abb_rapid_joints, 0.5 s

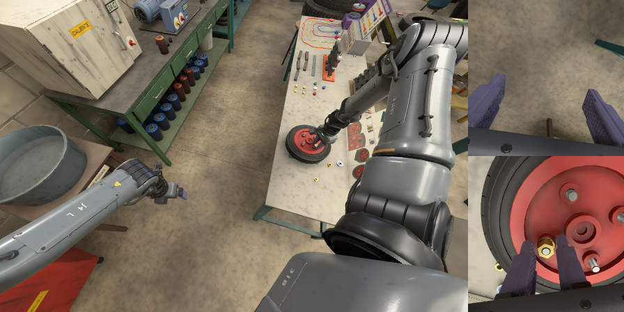R joints -45 120 -46 93 4 18 -129, 195 -688 96, 0 0 -100, 87 -49 0, 27. L joints 103 2 -130 85 -49 17 -50, 501 16 160, 0 -4 -100, -71 -71 3, 94. Torso joints 504. Base. Camera 205 -47 818, 33 -34 -88, -72 -69 0
T_ROB_R: MoveAbsJ [-44.5,119.9,-45.5,93.0,4.3,17.9,-128.7], vmax, fine, tool0;
T_ROB_R: g_MoveTo 27.0;
T_ROB_L: MoveAbsJ [103.4,2.1,-130.4,85.1,-48.9,16.7,-50.4], vmax, fine, tool0;
T_ROB_L: g_MoveTo 94.0;
Set_torso [503.9];
Set_base [0.0,0.0,0.0];

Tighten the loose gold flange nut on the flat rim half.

T_ROB_R: MoveAbsJ [-44.3,119.8,-45.6,93.0,4.1,17.9,-128.3], vmax, fine, tool0;
T_ROB_R: g_MoveTo 0.0;
Set_base [0.0,-0.1,0.0];
